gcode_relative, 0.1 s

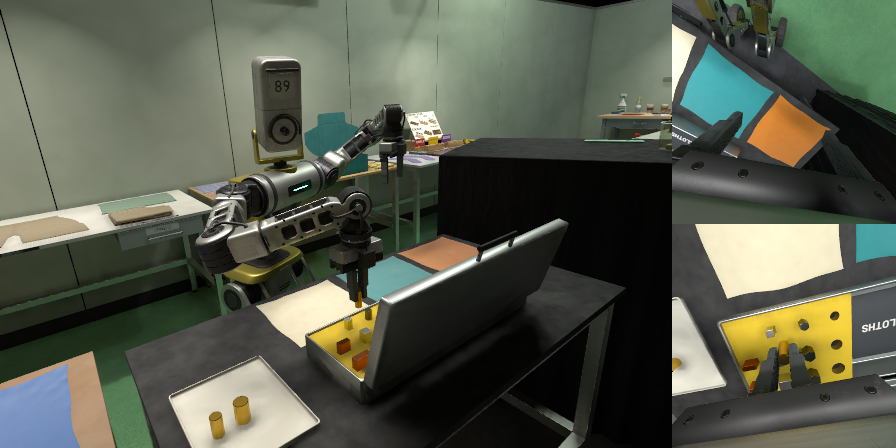R 464 -278 138, 0 0 -100, 37 93 0, 15. L 299 280 282, 0 0 -100, 0 100 0, 110. Base. Camera 855 -954 557, -52 80 -31, 85 53 -6

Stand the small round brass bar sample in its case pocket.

T1 G91 G1 X4.7 Y17.3 Z-0.8 A0.0 B0.0 C0.0 S9.7
